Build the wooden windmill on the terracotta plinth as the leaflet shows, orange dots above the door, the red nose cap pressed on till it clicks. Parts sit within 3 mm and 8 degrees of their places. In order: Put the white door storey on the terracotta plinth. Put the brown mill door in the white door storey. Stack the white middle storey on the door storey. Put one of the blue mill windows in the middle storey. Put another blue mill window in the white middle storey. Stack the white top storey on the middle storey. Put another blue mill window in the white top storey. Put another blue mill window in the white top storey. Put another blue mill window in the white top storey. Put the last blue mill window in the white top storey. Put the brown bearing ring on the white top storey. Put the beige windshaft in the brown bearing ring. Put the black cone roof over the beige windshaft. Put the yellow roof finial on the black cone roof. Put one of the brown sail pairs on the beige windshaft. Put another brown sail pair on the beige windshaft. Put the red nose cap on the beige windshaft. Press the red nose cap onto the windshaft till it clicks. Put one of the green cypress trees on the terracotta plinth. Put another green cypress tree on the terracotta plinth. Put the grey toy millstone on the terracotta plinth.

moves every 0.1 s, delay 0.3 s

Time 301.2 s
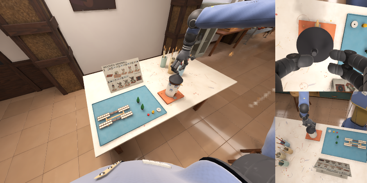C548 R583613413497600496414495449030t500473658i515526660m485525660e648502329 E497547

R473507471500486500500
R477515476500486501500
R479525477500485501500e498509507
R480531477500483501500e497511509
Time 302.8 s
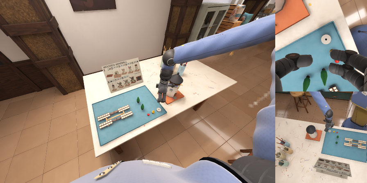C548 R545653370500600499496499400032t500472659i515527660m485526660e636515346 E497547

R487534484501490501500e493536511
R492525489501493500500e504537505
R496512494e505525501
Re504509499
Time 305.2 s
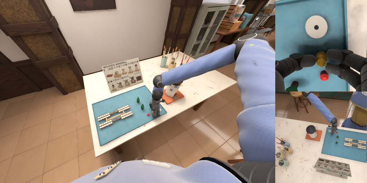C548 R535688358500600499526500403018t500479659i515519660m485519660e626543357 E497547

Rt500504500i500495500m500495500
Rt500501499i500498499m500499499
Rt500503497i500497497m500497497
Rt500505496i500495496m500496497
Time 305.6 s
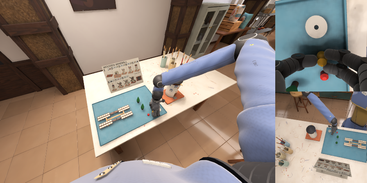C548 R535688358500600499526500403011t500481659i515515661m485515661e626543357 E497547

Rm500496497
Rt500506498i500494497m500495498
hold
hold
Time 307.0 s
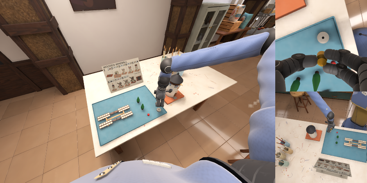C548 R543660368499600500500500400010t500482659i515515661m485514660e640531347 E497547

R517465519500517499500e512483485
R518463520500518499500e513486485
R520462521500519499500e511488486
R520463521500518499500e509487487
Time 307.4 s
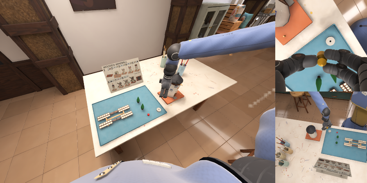C548 R552643377499600500473500404010t500482659i515515661m485514660e645519340 E497547

R520464522500518499500e507487488
R521464523500519500500e505483488
R522465525500519500500e498470488
R524464527500518499500e496469489
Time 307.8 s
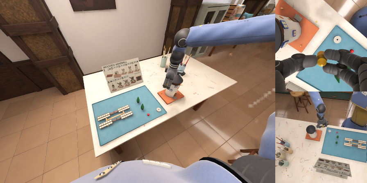C548 R561628387500600500448500415010t500482659i515515661m485514660e650513333 E497547

R526467528500518499500e497482493
R529473530500517499500e498489496
R531485532500515499500e493486499
R530496533500513499500e492491503
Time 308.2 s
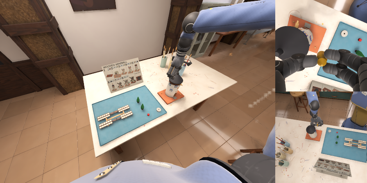C547 R572612399499600500426499433010t500482659i515515661m485514660e650502328 E497547

R523506526501510499500e495503507
R515513516501507499500
R508511507501504499500
hold
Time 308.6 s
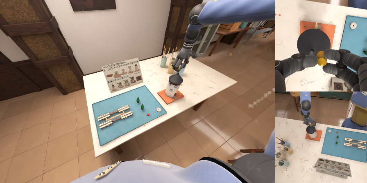C548 R585608413499600499413499451010t500482659i515515661m485514660e648496327 E497547

Ri500493496
R498498498
hold
R499500499
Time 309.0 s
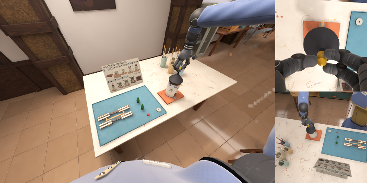C548 R588612416500600499411499455010t500482659i515515661m485514660e648499328 E497547

R499502499501500500500
R499503499
R499503498501500500500
R499502499
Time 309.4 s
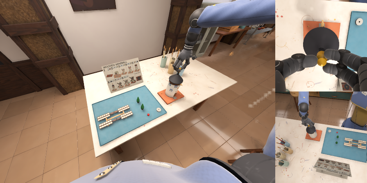C548 R588612416500600500411500455010t500482659i515515661m485514660e648499328 E497547

R499503499501500500500
R498504499
R499504498
R499504498
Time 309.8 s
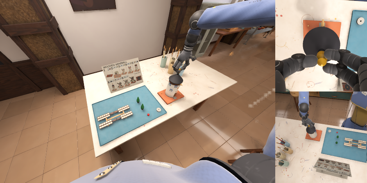C548 R588614417500600501411500455010t500482659i515515661m485514660e649500328 E497547

R499504498
R499504499
R499504499
R499503498
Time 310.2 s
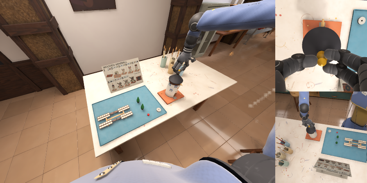C548 R588617416500600501411500455010t500482659i515515661m485514660e649502328 E497547

R498501498
R498500498
hold
hold
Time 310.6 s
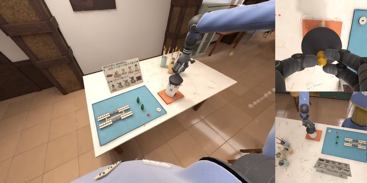C548 R588619416500600501411500455010t500482659i515515661m485514660e650503328 E497547

Rt500504499i500494497m500496498
Rt500494508i500503505m500507508
Rt500467521i500533520m500535520
Rt500443521i500550522m500557521
Rt500435510i500566512m500565511
Rt500459500i500549499m500547499
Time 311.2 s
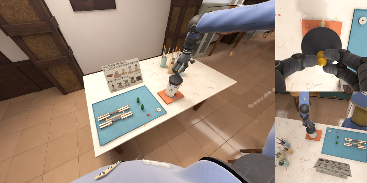C548 R588619416500600501411500455014t500480662i515516663m485516664e650503329 E497547

Rt500480497
Rt500491497i500512496m500510496
R499498499
R499495499
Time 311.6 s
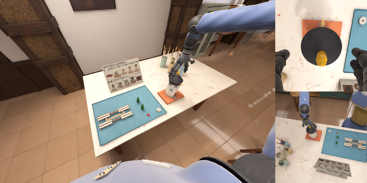C548 R588619416500600501411500455147t500415679i515583680m485584680e650503329 E497547

R499484499i500501500m500501500e497493499
R498474498
R494470497500499500500
R487472494501496500500t500507500i500493500m500493500
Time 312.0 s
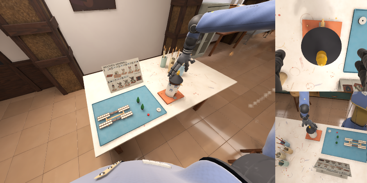C548 R588618416500600501411500455152t500408677i515590678m485590678e650503328 E497547

R475478490502492499500t500513500i500488500m500487500
R465484486503488499500t500512500i500488500m500488500e492489501
R457491482503486500500t500510500i500489500m500489500e490490503
R454496479502486500500t500507500i500489500m500488500
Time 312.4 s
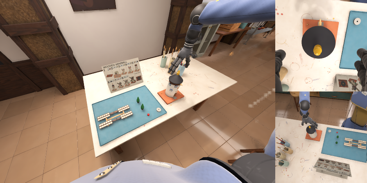C548 R584607415499600503413501451152t500412677i515587678m485587678e649497326 E497547

R454501479502486499500t500506500i500489500m500488500
R456506479501486499500t500506500i500489500m500489500
R456510478499487499500t500506500i500489500m500488500e482498516
R457513477498488499500t500507500i500489500m500488500e478498518
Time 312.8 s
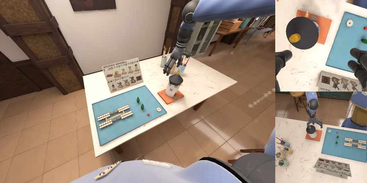C547 R566604407500600507424504435124t500425677i515572678m485571678e644492327 E497547

R458515477498489499500t500508500i500489500m500488500e477501519
R459517478498490499500t500509500i500489500m500488500e477503519
R460519478498490499500t500509500i500488500m500488500e474505521
R460520477499489499500t500509500i500488500m500488500e475508521
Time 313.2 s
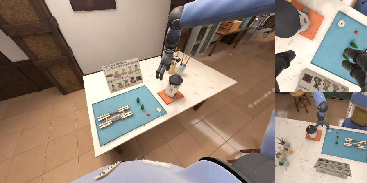C548 R548609398501600506439505421103t500432677i515559678m485557678e635490334 E497547

R460520478499489500500t500509500i500488500m500489500e475508520
R460520477499489500500t500509500i500495500m500495500e473509520
R461520478500489500500t500509500i500495500m500495500e472509520
R460521478500489500500t500511500i500496500e471510520
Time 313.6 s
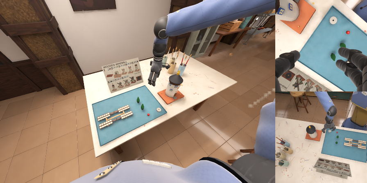C548 R533617389503600504450505413082t500442677i515547678m485545678e623491343 E497547

R461521477500489500500t500511500m500498500e469511519
R461521477500489500500t500502499i500496499m500497499e469514519
R461521477500489501500t500501500i500499500m500499500e467514518
R461522477500488501500t500502500i500499500m500499500e465513517
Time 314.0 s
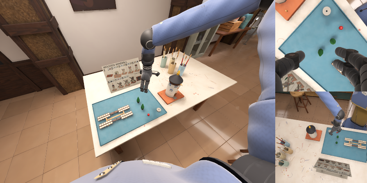C548 R514628379503600504467505406062t500454677i515539678m485538678e609494353 E497547

R462521477500488500500t500508499i500497499m500497499
R462521477500489500500t500501500i500501500m500501500
R462522477499489501500t500501500i500501500m500501500
R462522477499488501500e461517512
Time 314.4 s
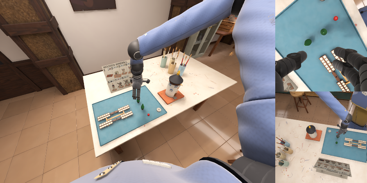C548 R497638369502600504484505401056t500458677i515537678m485537678e592498361 E497547

R462522477499488500500
R462522476499489500500
R462522476499489501500
R463523476499489501500
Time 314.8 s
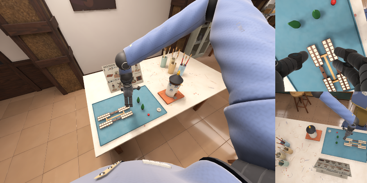C548 R481648359502600504502503400054t500460677i515537678m485537678e574504367 E497547

R463523477500489500500e457519505
R463524477500488500500e456519503
R463524477499488501500e458521501
R464525477499489501500
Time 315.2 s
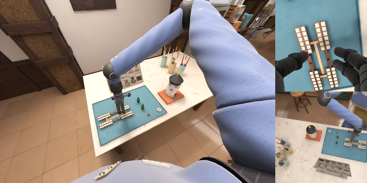C548 R465659349501600502519502402054t500460677i515537678m485537678e555513371 E497547

R465525478499490501500
R469525480499491501500
R477521485500493500500
R486516490500495500500
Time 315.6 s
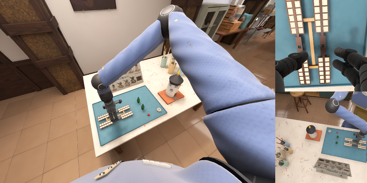C548 R450670340501600501536500407054t500460677i515537678m485537678e535522371 E497547

R493508495
hold
hold
hold
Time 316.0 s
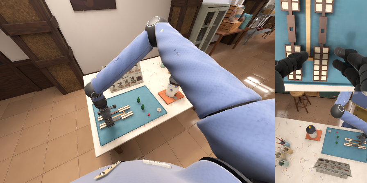C548 R441679334501600500544499410054t500460677i515537678m485537678e523530370 E497547

hold
R500499499
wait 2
R501507499
R501515499500499501500
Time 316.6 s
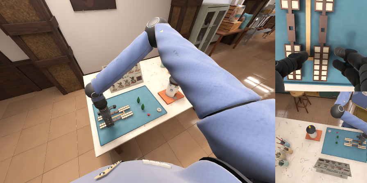C548 R441679334501600500544500410054t500460677i515537678m485537678e523531370 E497547

R501516499e499512501
R501512499
R500507499
hold
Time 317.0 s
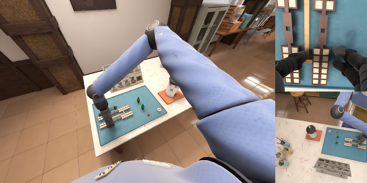C548 R441683334500600500545500411054t500460677i515537678m485537678e523534371 E497547

hold
Rt500504500i500496500m500496500
Rt500505500i500495500m500495500
Rt500505500
Rt500505500i500495500m500495500
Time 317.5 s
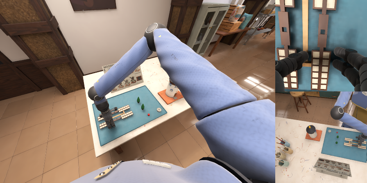C548 R442686334500600500545500411054t500461677i515537678m485537678e522536371 E497547

Rt500500499i500495500m500501500
Rt500499500i500495500m500501500
Ri500495500
Ri500495500
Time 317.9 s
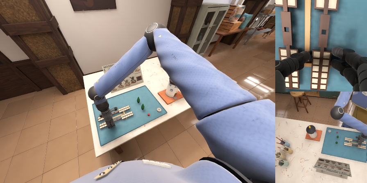C548 R442686334500600500545500411045t500465677i515532678m485533678e522536371 E497547

Ri500495500
Rt500501500i500499500m500499500
Rt500509498i500495499m500494499
Rt500517495i500490496m500488497
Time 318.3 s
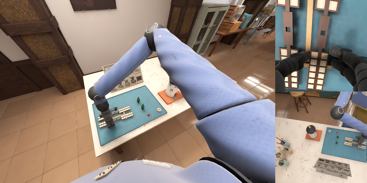C548 R442686334500600500545500411045t500463677i515527678m485534678e522536371 E497547

Rt500521494i500486495m500485496
Ri500484494m500489497
Rt500518495i500480494m500491498
hold
Rm500491498
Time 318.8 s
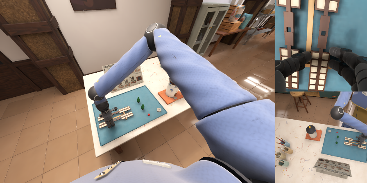C548 R442686334500600500545500411037t500468676i515527678m485527676e522536371 E497547

R499497499
R499485499
R501472500
R508464503501502500500
R516460506501503501500e528469501
R525460510501504503500e542469502
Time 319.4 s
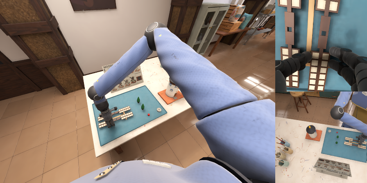C548 R442684334499600500545500411036t500468676i515527678m485527677e523534371 E497547

R533462514501505504500e554471502
R538466516501505505500
R541469517501505506500
R543474517501505507500
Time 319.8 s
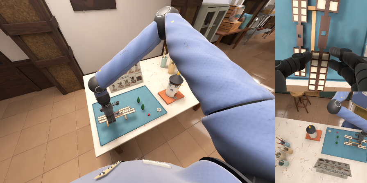C548 R447669336498600501542502409036t500468676i515527678m485527677e535521371 E497547

R543477517501504507500e577487492
R542482516500503508500e573485486
R540487516500502508500e575493484
R539491516501502508500e578505483
